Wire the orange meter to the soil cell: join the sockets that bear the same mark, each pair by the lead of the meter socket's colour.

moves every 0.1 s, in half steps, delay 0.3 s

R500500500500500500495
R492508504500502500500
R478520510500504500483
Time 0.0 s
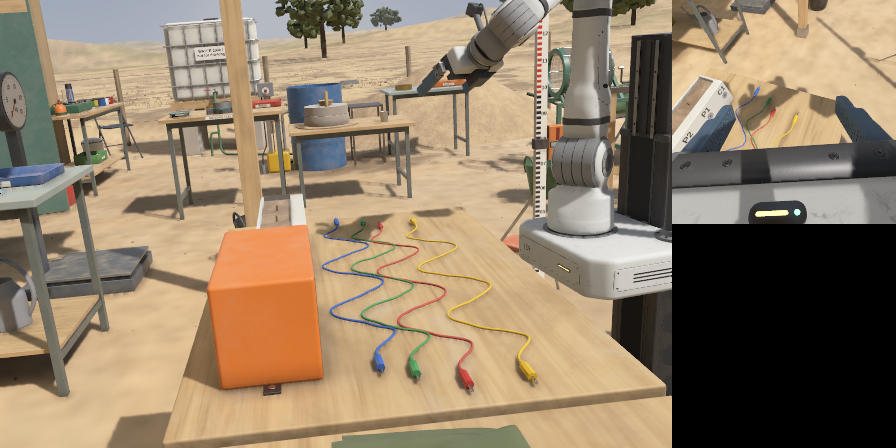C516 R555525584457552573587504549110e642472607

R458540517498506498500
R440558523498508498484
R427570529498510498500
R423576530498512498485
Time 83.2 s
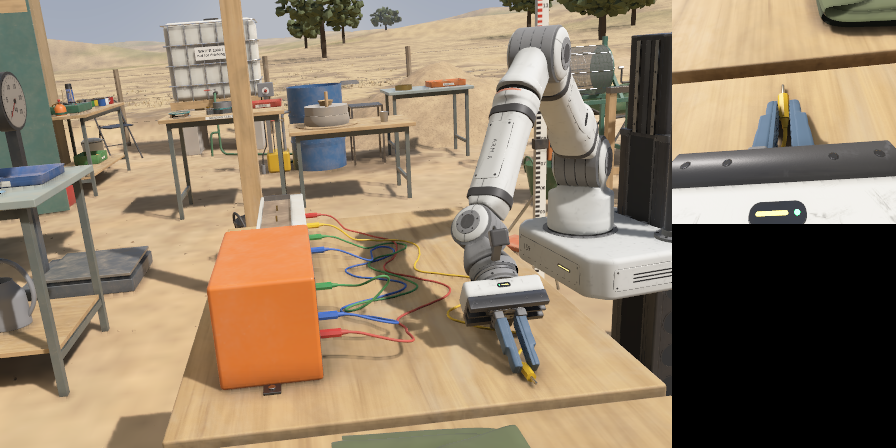C516 R555604431506555417400500492012e591510537

R482434520510530500500
R471440531510538498500
R463452539510540498500
R457466545510542498500
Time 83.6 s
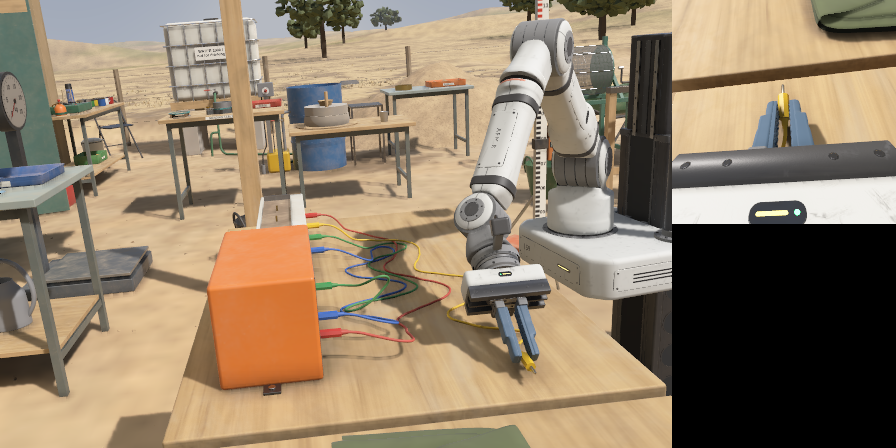C516 R554597432500557418400500500012e595503541

R455476549510542498500
R455484551508540498500
R453488553506540498500
R451490553506540500500
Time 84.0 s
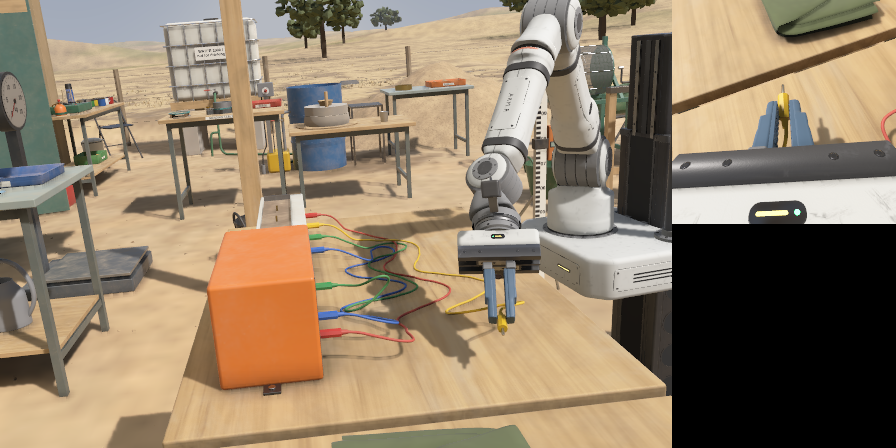C516 R546588440479563425404501528012e601495547

R453494553506542500500
R451498551504542500500
R451502551504542500500
R451504551502540502500
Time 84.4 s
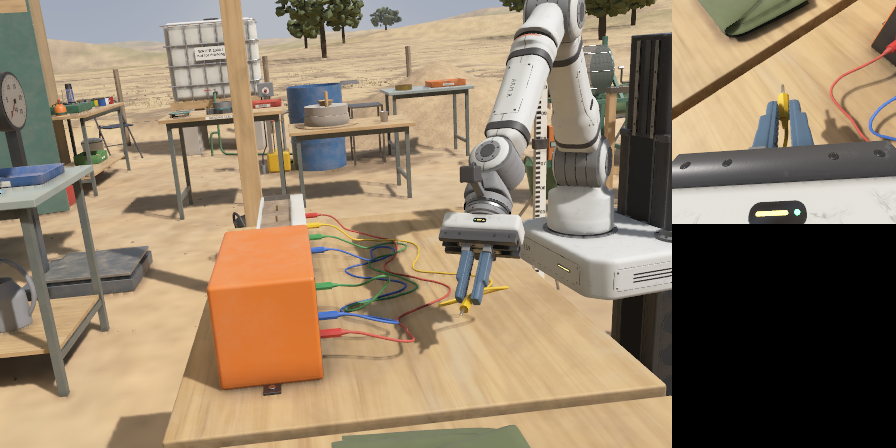C516 R537585451460566436415500553012e602492551

R451504551502540504500
R451506549500542504500
R449508549500542504500
R449510547500542506500
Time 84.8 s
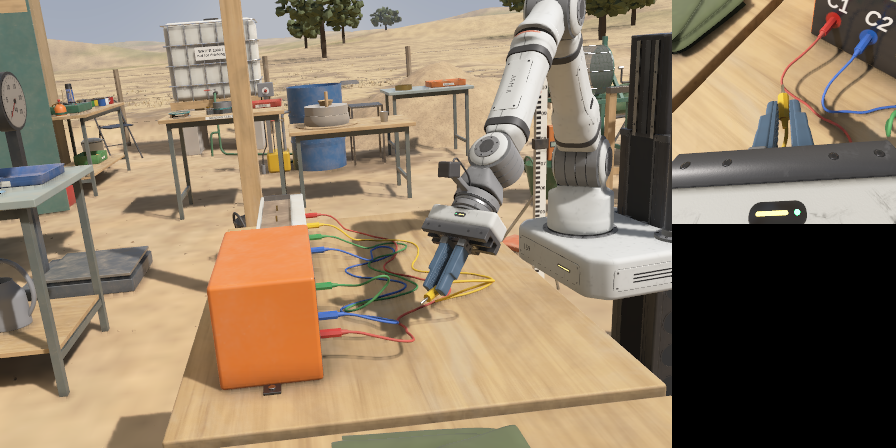C516 R527586461444567451433499575012e602491552

R447512545500540508500
R447514539498540510500
R445516535496540510500
R447516527496536512500
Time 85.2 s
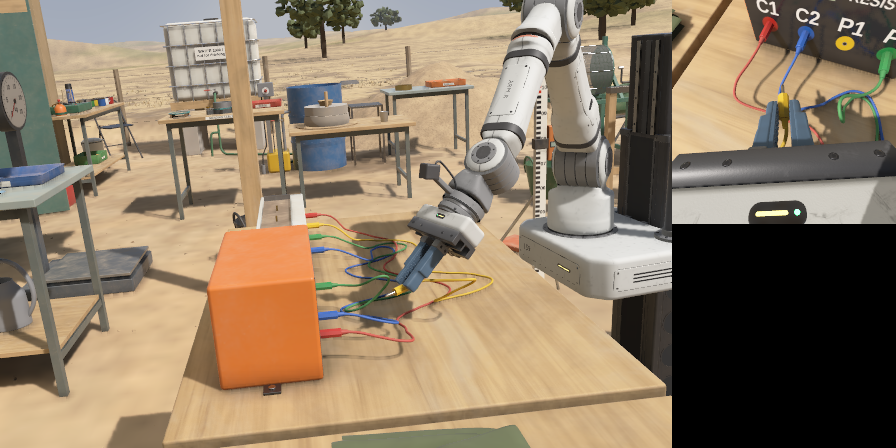C516 R517587471431565469458498591012e600494550

R452518517496532512500
R462516509496522510500
R472514503496514506500
R486506502498508504500
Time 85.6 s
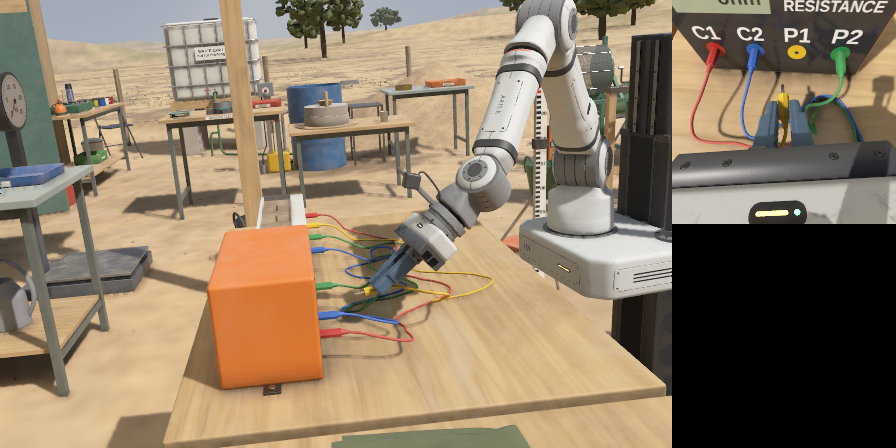C516 R506591477420559487482498598012e595500544

hold
hold
hold
hold
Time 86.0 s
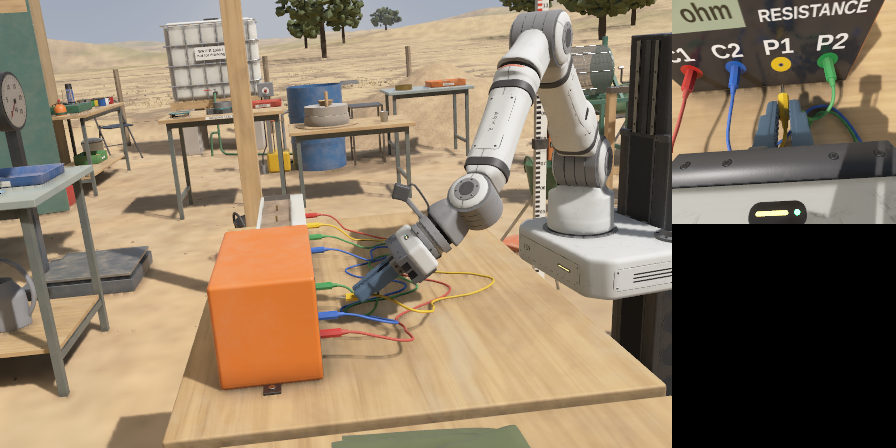C516 R501593478417556494492500600012e593504541

R478500498
R458498497
R456500497
R468500497
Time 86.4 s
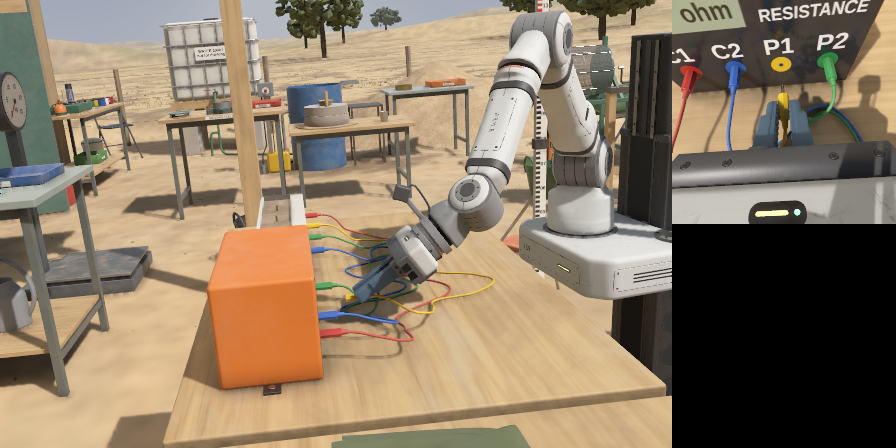C516 R501593478417555494492500600012e593504541

R478498498
R480500498
R480500500
R478500498
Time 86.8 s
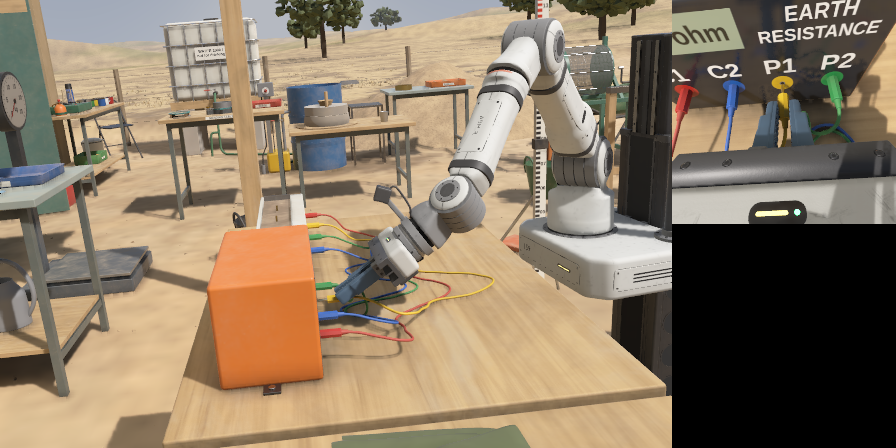C516 R493593477417556494492500600012e589507541

R476500498
R476500498
R476500500
R476498500
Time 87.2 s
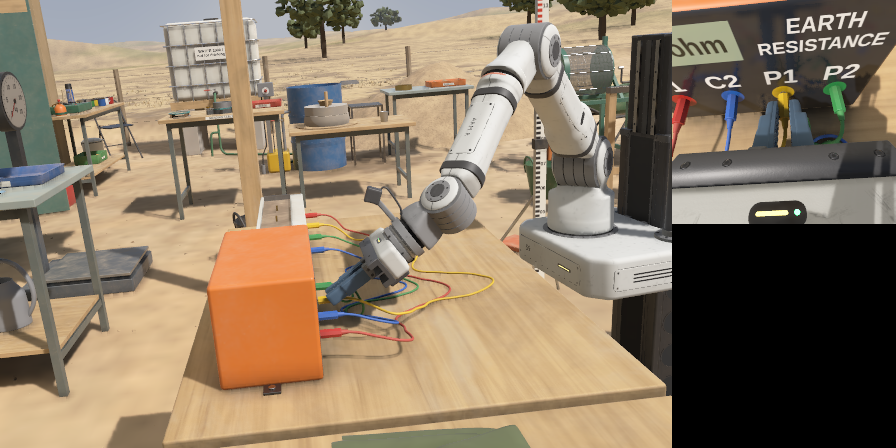C516 R490593477417556494492500600012e587509541

hold
hold
hold
R492500500
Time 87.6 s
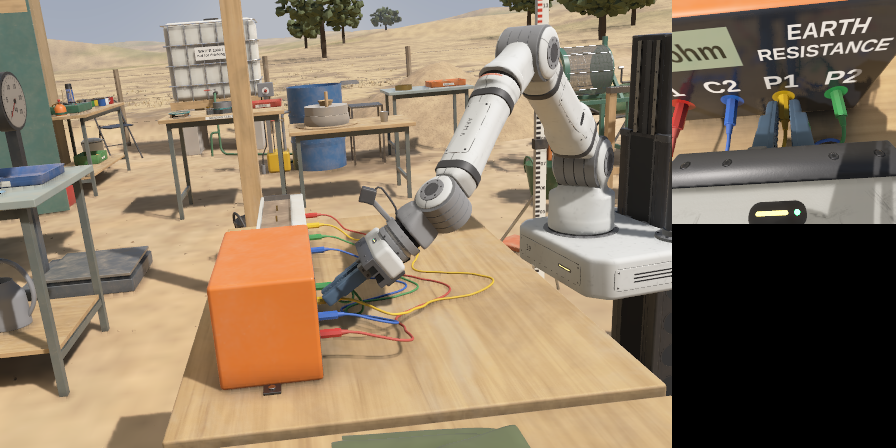C516 R489593477418557494492500600012e586509541

R502500500
R504498502
hold
hold
R502498500500500500522
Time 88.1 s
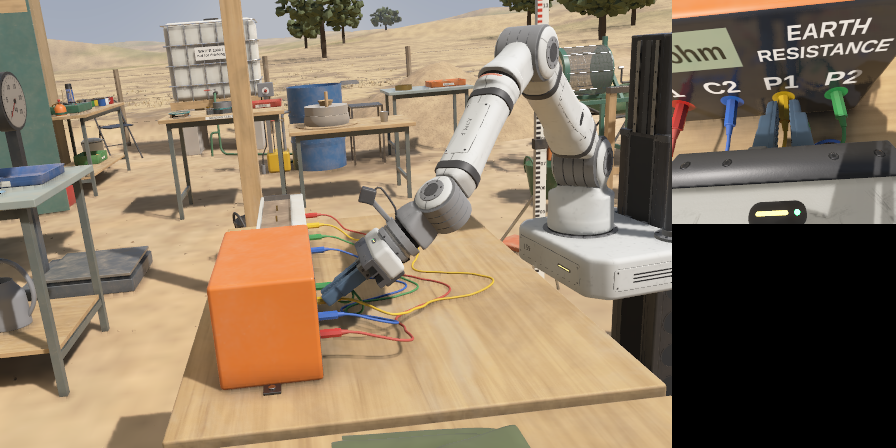C516 R489593477417556494492500600011e587509541

hold
hold
R502500500
hold
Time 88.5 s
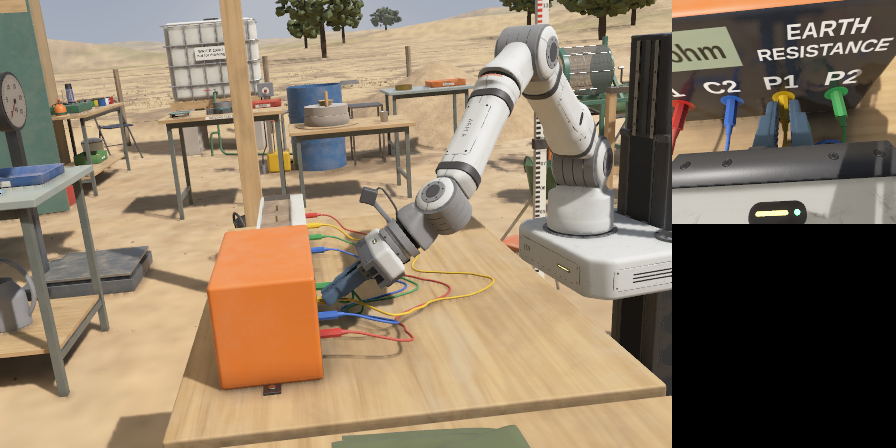C516 R489593477417556493492500600016e587509541

hold
R502496500
R510484502
R522468502
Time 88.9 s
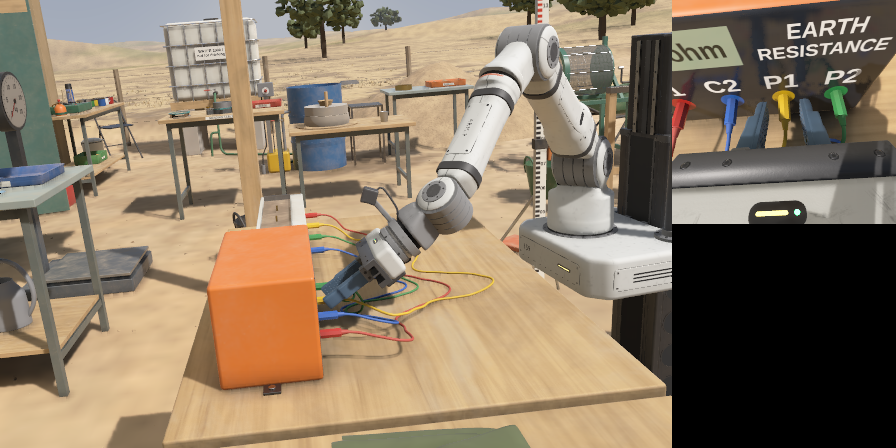C516 R489593477417556493492500600033e587509541

R540444503
R554426505500500500527
R564418505
R568422505500500500540
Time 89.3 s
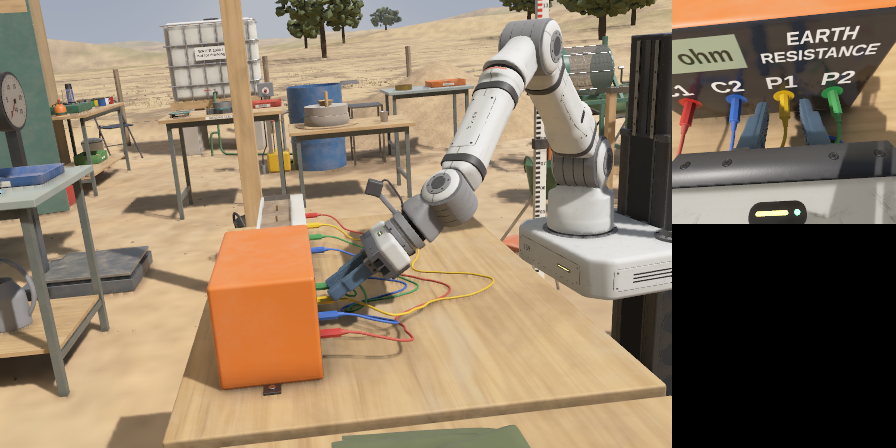C516 R493587477417556493492500600033e590504543

R566434505500500500540
R562444505500500500540
R550458505500500500540
R534470503500500500538
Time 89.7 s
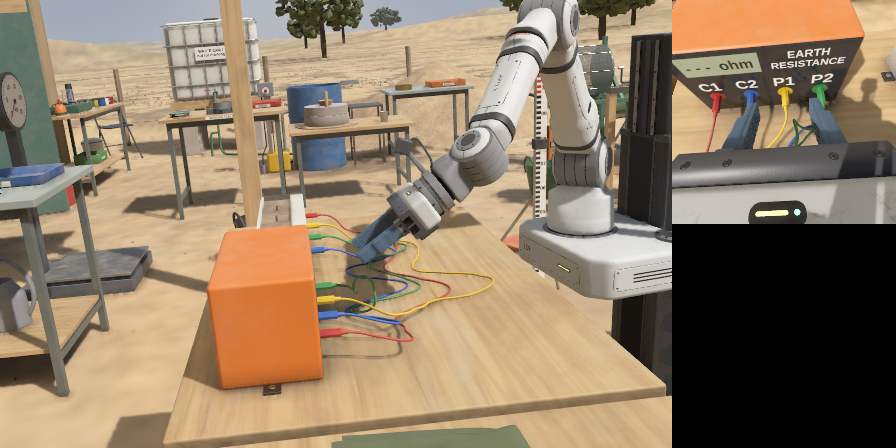C516 R507572478417555493492500600063e601494549

R518484502
hold
hold
hold
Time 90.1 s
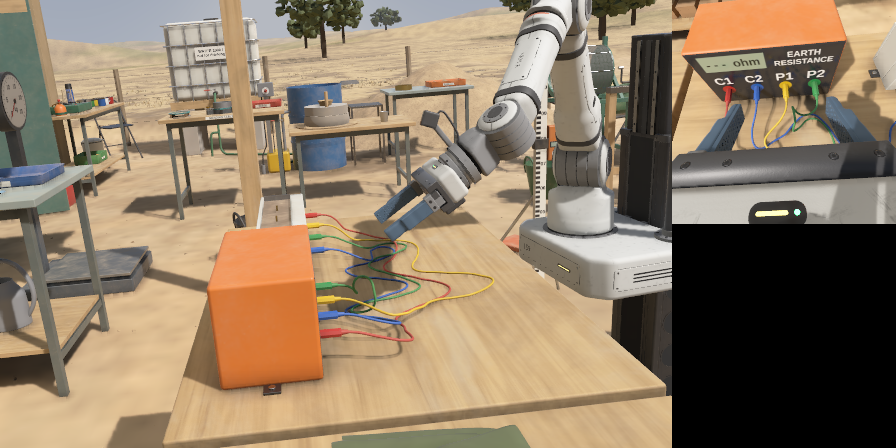C516 R514565479417555493492500600099e606489553

hold
hold
hold
hold
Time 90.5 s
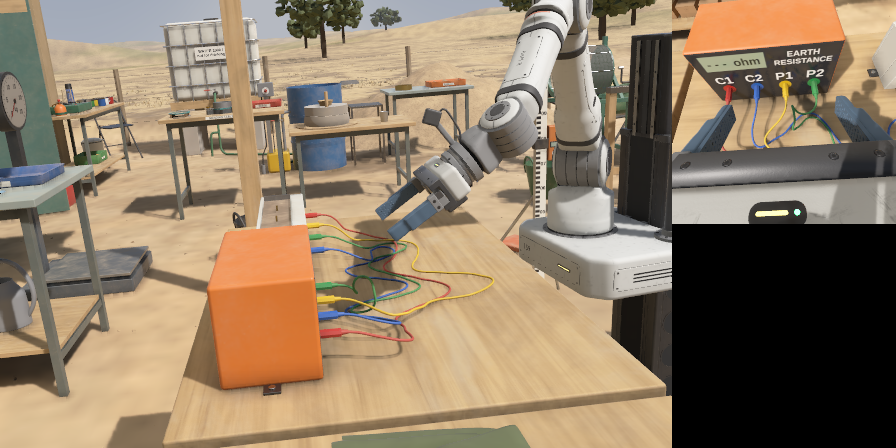C516 R514565479417555493492500600110e606489553

hold
hold
hold
R500500500
